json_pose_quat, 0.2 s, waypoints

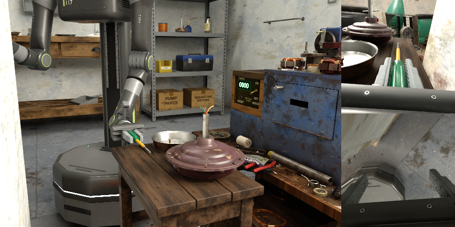R 424 -234 624, 0 0 -100, 0 -100 0, 110. L 363 349 488, 70 72 -1, 72 -70 0, 23. Camera 1217 816 778, -91 -36 -21, -37 93 0
{"right": {"position": [0.424, -0.234, 0.624], "rotation": [0.001, 1.000, 0.000, -0.001], "gripper": 0.110}, "left": {"position": [0.363, 0.349, 0.488], "rotation": [0.274, -0.656, -0.275, -0.647], "gripper": 0.023}}

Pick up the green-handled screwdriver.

{"right": {"rotation": [0.001, 1.000, 0.000, 0.000]}, "left": {"position": [0.355, 0.373, 0.528], "rotation": [0.303, -0.649, -0.291, -0.634], "gripper": 0.000}}
